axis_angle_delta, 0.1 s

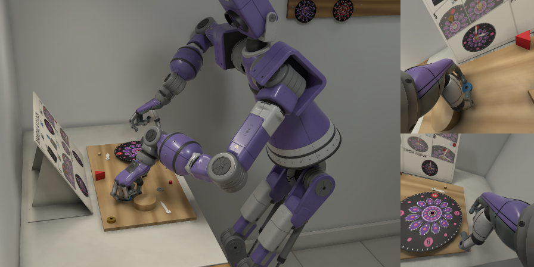R 384 -329 60, 9 19 -98, 91 -41 0, 35, tips 16 13 111, 15 81 112, 6 44 74, -10 40 66. L 515 77 8, 0 1 -100, -94 -34 0, 12, tips 17 -28 107, 18 -65 108, 6 -45 63, -10 -42 56. Base. Camera 727 1611 921, -26 -88 -40, -96 27 3

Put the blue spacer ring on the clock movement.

right position: 0.0 0.0 0.0; gripper: 3.4; thumb: 0.0 0.0 0.0; index: 0.0 0.0 0.0; middle: 0.0 0.0 0.0; ring: 0.0 0.0 0.0
left position: -0.1 -0.2 0.6; rotation: 0.13 0.20 -0.97 0.3; gripper: 0.0; thumb: 0.0 -0.5 -0.2; index: 0.1 0.7 -0.3; middle: 0.0 -0.1 -0.1; ring: 0.0 0.0 0.0
base: 0.0 0.0 0.0
